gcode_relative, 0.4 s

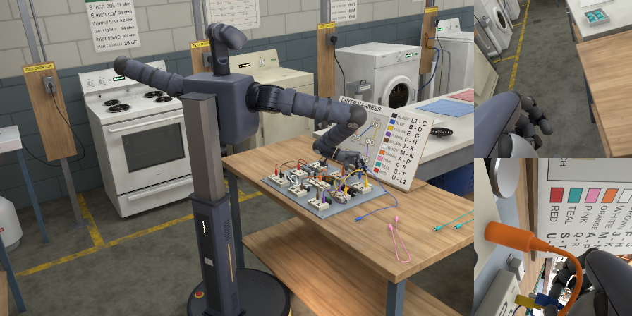R 327 -505 68, -49 -74 -46, 82 -56 4, 1, tips 19 35 106, 20 56 108, 6 45 63, -10 43 55, -22 42 51. L 320 432 271, -6 -34 -94, -99 17 0, 14, tips 17 -27 106, 17 -67 108, 6 -44 74, -10 -40 66, -22 -39 60. Base. Camera -1265 -1106 865, 72 58 -38, 60 -80 -8

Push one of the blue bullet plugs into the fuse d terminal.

T1 G91 G1 X0.0 Y-0.3 Z-12.0 A-0.6 B0.5 C0.0 S0.0
T2 G91 G1 X0.0 Y0.0 Z0.0 A0.0 B0.0 C0.0 S14.3
